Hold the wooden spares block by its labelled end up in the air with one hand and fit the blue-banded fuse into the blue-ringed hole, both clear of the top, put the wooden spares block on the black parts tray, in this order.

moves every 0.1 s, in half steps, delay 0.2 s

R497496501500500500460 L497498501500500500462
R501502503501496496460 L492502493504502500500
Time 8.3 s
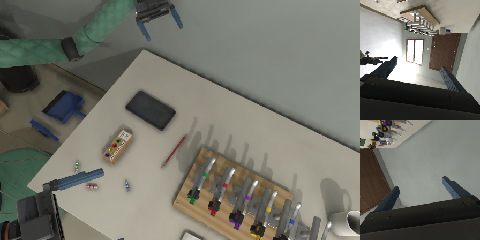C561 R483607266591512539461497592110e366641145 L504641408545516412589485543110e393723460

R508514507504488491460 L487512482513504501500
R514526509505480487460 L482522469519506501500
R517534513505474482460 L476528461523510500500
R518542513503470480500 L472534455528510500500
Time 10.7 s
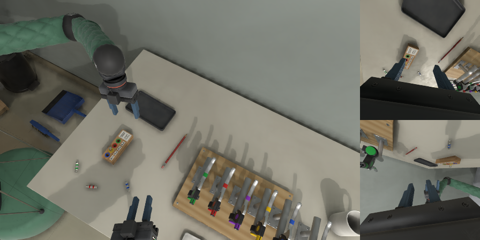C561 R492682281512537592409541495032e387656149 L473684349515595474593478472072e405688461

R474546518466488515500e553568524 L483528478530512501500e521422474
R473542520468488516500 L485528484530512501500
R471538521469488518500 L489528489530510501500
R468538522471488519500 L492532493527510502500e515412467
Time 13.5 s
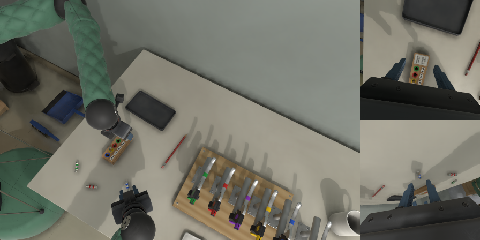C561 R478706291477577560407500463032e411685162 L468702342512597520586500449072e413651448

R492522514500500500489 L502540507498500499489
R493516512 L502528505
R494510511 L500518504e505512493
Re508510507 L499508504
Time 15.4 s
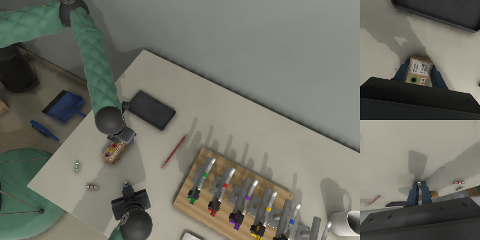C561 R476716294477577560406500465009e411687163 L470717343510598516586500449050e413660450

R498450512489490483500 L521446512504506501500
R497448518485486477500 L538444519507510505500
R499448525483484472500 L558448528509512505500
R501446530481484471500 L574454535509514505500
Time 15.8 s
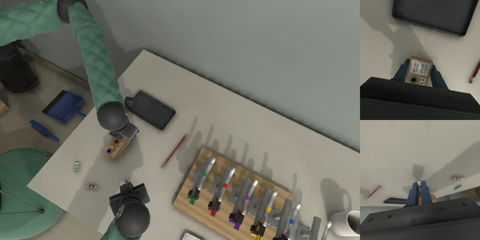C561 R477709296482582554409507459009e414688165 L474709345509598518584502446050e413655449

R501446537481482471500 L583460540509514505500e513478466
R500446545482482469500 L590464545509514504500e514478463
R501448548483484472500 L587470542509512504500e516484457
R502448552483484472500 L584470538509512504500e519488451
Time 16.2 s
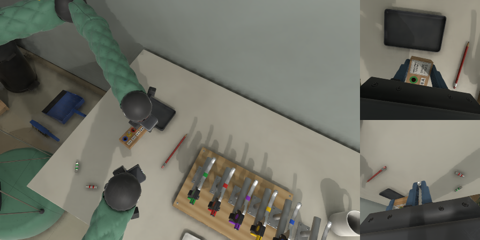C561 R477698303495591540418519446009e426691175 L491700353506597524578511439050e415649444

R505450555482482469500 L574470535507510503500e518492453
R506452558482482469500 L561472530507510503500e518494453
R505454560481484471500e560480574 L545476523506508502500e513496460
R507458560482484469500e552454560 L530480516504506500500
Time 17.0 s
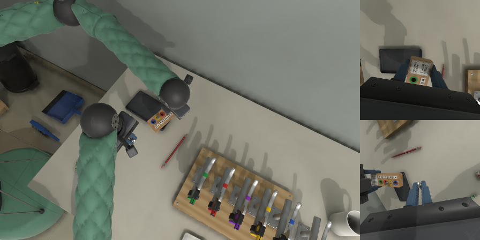C561 R481679327529594517447531421009e452681204 L515692364505595532569520431050e419642432

R520482548484482470500
R524488543484484470500e520472538
R526496538482484469500e513462527
R530498533482482469500e510472523
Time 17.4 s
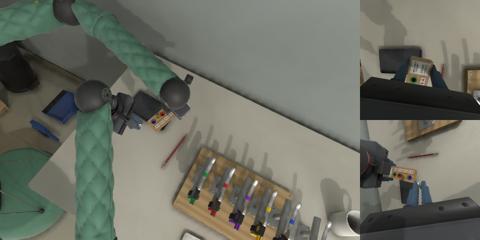C561 R486675337545588510463529412009e459670215 L515691364505595532570520431050e419641432

R531502525483484472500
R528512515485486477500
R524514509488488481500
R517508506492492486500
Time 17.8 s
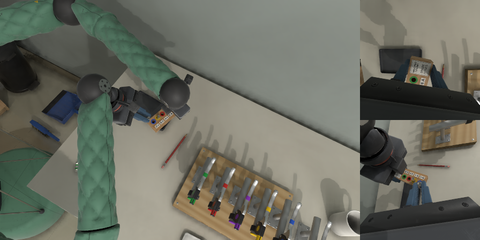C561 R493676344564576505482522404009e461663220 L515692364505595532570520431050e419641432

R507502503497496492500
hold
hold
hold
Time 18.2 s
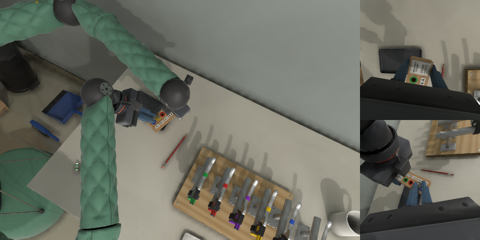C561 R497678345570571505489518402009e461664220 L515692364505595532570520431050e419641432

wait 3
R497502503
R499506504501500503500
R499506504
R497504503502500501500
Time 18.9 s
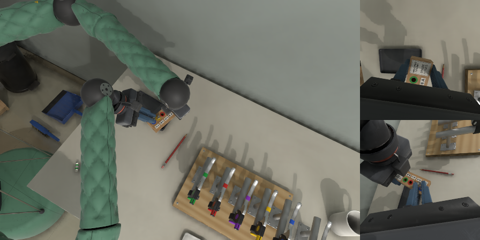C561 R497679346570571505488518402009e461664220 L515692363505595532570520431050e419641432

R497502503
R497502503
R497502503
R497502503
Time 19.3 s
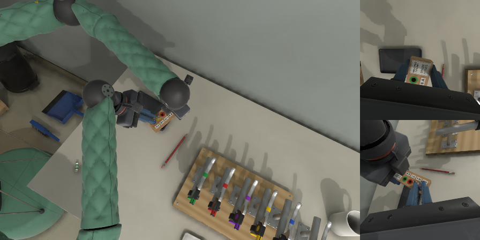C561 R497681346569572506488519403009e461665220 L515692363505595532570520431050e419641432

R497502503
R497504503
R497508503
R497510503
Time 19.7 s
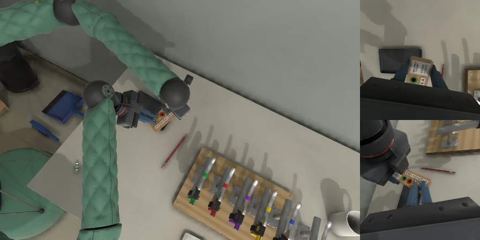C561 R497682346569572506488519403009e462665220 L515692364505595532569520431050e419641432

R494510504
R494510504
hold
hold
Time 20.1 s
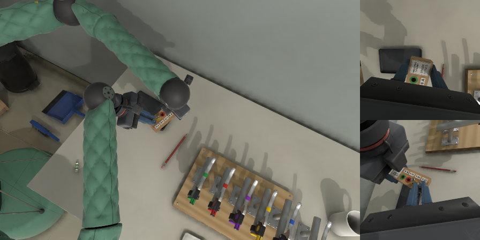C561 R497685347570572506488519403009e462667220 L515692363505595532569520431050e419641432

hold
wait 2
R497496501500500500513
hold
hold
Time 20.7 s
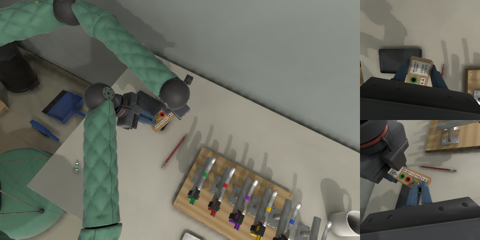C561 R497685347569572506488519403009e462667221 L515692364505595532569520431050e419641432

hold
R487486499
R470466499
R449446500
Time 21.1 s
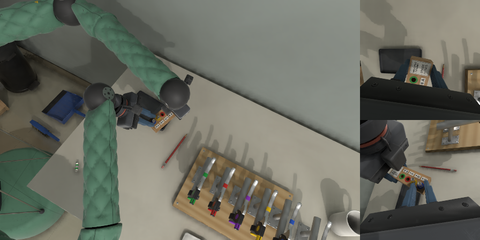C561 R497685347569572506488519403022e462667221 L515692364505595532570520431050e419641432

R430434499
R418428501 L495498502500504500500
R416428502 L495500502497510501500
R422434502e504454519 L494504504497516501500
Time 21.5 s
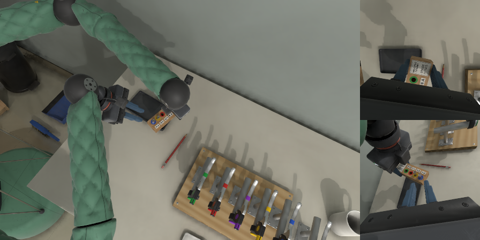C561 R487676346570572506488520403022e462662222 L515692364505595532570520431050e419641432

R435446501e494430504 L492508505496520500500
R455462500e491436496 L489512506495528502500
R478480500 L489510506495532502500
L487516506493534502500
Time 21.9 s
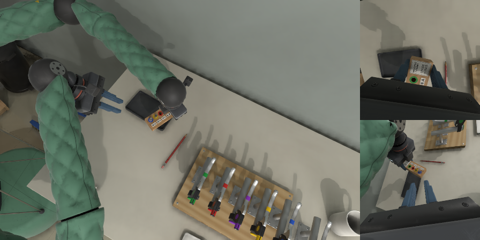C561 R470661346570571506488520403022e463650226 L514694364509595529559518422050e418643435

L486518508493536502500
L486516510493538502500
L484512509493538502500e489522530
L482512508493538502500
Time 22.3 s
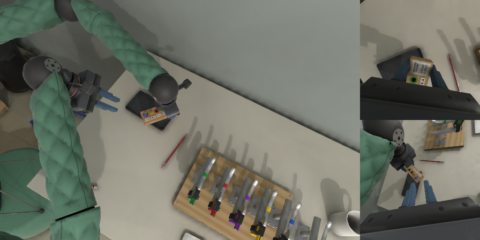C561 R469660346569572506488520403022e462645225 L512698366515597522536515408050e415647443

L484512509493536502500
L485514507493536502500
L485516507495538502500
L485516507495538502500
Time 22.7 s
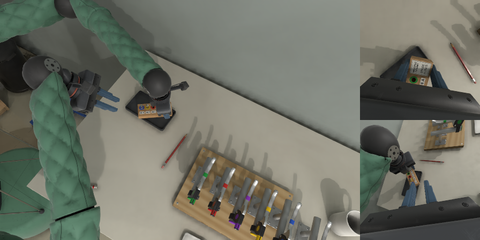C561 R468660346569572506488520403022e462646225 L509701367519598512509511401050e411650452

L485516507493536502500e493528519
L485516505493536502500e490528520
L485514505493536502500e491528518
L488516504495536502500
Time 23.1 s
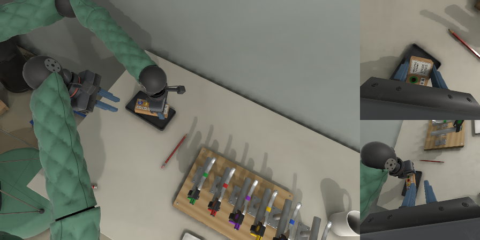C561 R469660346569572506488519403022e462646225 L506706369519598502480506402050e408655458

L490514505495532502500
L490518505495528502500
L490520505496522500500
L490522503497516501500
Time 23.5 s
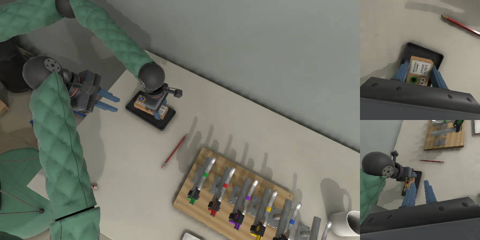C561 R469660346569572506488519403022e462646225 L504710369517598493455502411050e406660463

L493520502
L495512502
hold
L497498501
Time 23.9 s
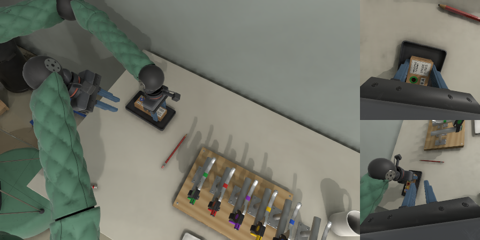C561 R469660346569572506488519403022e462646225 L503715370516598490447500415050e404664465

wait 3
L497498501499500497514
hold
L497498501500500500500
hold
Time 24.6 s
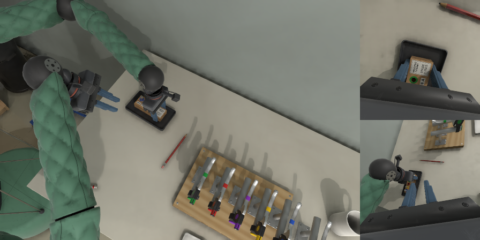C561 R469660346569572506488519403022e462646225 L503716370516598490447500415050e404665465

hold
hold
hold
hold
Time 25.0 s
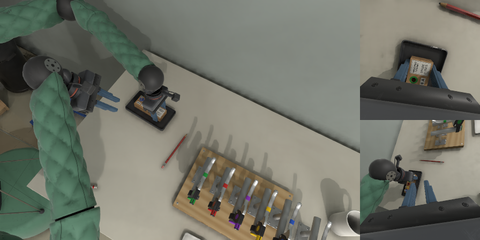C561 R469660346569572506488519403022e462646225 L502716370516598490447500415050e404665465

L497492501
L497474503
L494454504
L490432505e501468496
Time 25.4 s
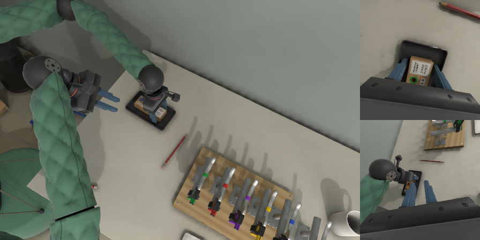C561 R469660346569572506488519403022e462646225 L503716370516598490447500415064e404665465

L487418506
L487410506
L489416506
L491428507
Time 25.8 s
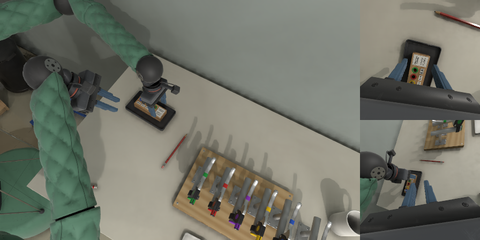C561 R469660346569572506488519403022e462646225 L501703371516598490447500415064e403657466

L492444505e503476493
L493468502
L496486500
hold
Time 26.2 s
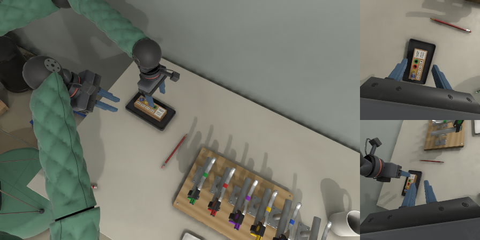C561 R469660346569572506488519403022e462646225 L499688372516598490447500415064e402650466

hold
hold
hold
hold
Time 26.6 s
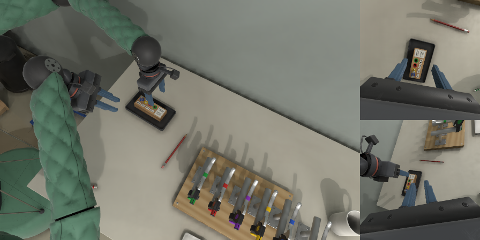C561 R469660346569572506488519403022e462646225 L499686372516598490447500415064e402649466

hold
hold
hold
hold
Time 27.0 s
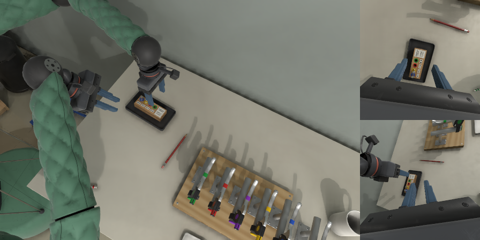C561 R469660346569572506488519403022e462646225 L499686372516598490447500415064e402649466

done
